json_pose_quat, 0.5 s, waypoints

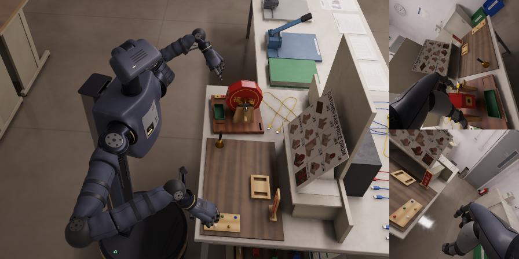R 449 -293 324, 0 0 -100, 97 25 0, 46, tips 15 5 125, 15 88 125, 6 44 74, -10 40 66, -21 39 59. L 240 559 299, 24 19 -95, -74 67 -6, 57, tips 15 4 124, 15 -93 125, 6 -43 74, -10 -40 66, -21 -39 59. Base. Camera 620 -975 1535, -21 66 -73, 95 32 2
{"right": {"position": [0.449, -0.293, 0.324], "rotation": [0.002, -0.611, -0.792, 0.001], "gripper": 0.046, "thumb": [0.015, 0.005, 0.125], "index": [0.015, 0.088, 0.125], "middle": [0.006, 0.044, 0.074], "ring": [-0.010, 0.040, 0.066], "little": [-0.021, 0.039, 0.059]}, "left": {"position": [0.240, 0.559, 0.299], "rotation": [0.151, -0.407, 0.900, 0.036], "gripper": 0.057, "thumb": [0.015, 0.004, 0.124], "index": [0.015, -0.093, 0.125], "middle": [0.006, -0.043, 0.074], "ring": [-0.010, -0.040, 0.066], "little": [-0.021, -0.039, 0.059]}, "base": [0.000, 0.000, 0.000]}

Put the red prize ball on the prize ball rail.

{"left": {"position": [0.293, 0.457, 0.263], "rotation": [0.102, -0.424, 0.900, 0.021], "gripper": 0.033, "thumb": [0.016, -0.011, 0.114], "index": [0.017, -0.070, 0.108], "middle": [0.006, -0.044, 0.074], "little": [-0.021, -0.039, 0.060]}}
